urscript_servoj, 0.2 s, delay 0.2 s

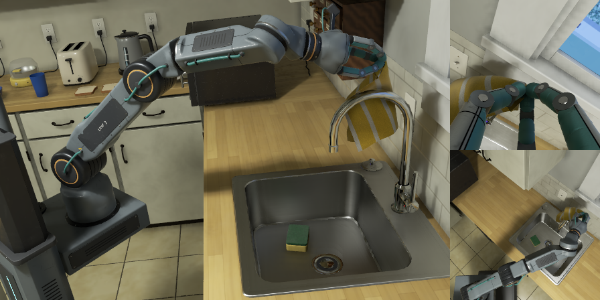R joints 69 42 38 36 51 26, 462 -693 1368, 77 -55 -32, -59 -81 -3, 0, tips 0 -8 147, 5 6 149, -5 6 148. Torso joints 528. Camera -469 -1143 1693, 62 64 -46, 68 -73 -10
servoj([1.2116, 0.7342, 0.6650, 0.6368, 0.8889, 0.4534])
rq_move(255)
set_thumb([0.000, -0.008, 0.147])
set_index([0.005, 0.006, 0.149])
set_middle([-0.005, 0.006, 0.148])
set_torso([0.528])

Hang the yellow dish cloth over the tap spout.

servoj([1.2804, 0.8300, 0.6630, 0.6744, 0.9873, 0.2765])
rq_move(229)
set_thumb([0.000, 0.009, 0.137])
set_index([-0.017, -0.009, 0.131])
set_middle([0.014, -0.008, 0.132])
